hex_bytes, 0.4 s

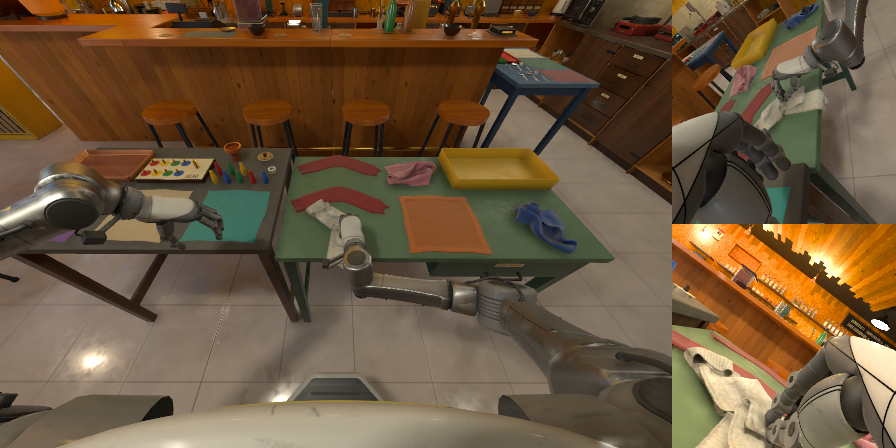R 31 619 503, -4 78 62, -4 -62 78, 0, tips 17 44 135, 25 56 136, 7 56 135, -12 56 132. L -341 457 329, 0 100 0, -87 0 -50, 69, tips 12 -8 134, 25 -94 135, 7 -93 135, -11 -94 131. Base. Head 0 50. Camera 1457, 0 77 64, 100 0 0

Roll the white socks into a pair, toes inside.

8038577749F97F27F3F757F87E48048018248018028277FF8008237FF80080080080080080054E800800800800800800800800800800800800800800800800800
